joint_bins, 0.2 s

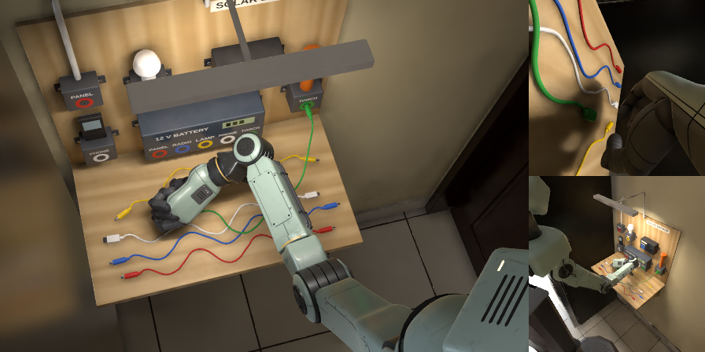R joints 17 27 59 60 -88 -154, 702 19 944, 68 36 -64, -45 89 3, 15, tips 22 32 128, 23 80 130, 8 52 89, -14 48 79. Torso joints 789. Base. Camera 134 317 2405, 29 -32 -90, -64 -76 7

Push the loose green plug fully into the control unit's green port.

132 135 108 127 118 107 36 128 128 128 128 128 128 128 128 128 128 128 128 128 128 128 128
